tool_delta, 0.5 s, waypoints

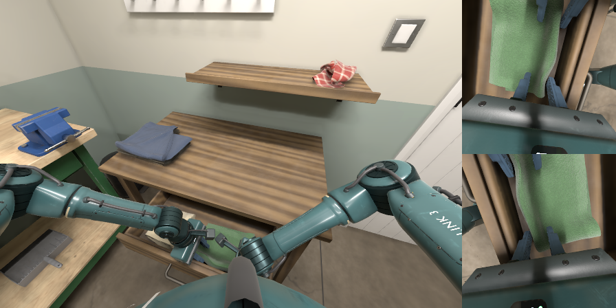R 17 620 186, -19 96 19, 32 -12 94, 32. L -93 613 224, 31 95 0, -32 11 -94, 33. Base. Head 3 40. Camera 1311, 0 64 76, 100 0 0

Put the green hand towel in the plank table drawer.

R507494472501500500503 L508502473500500500501 B500500500
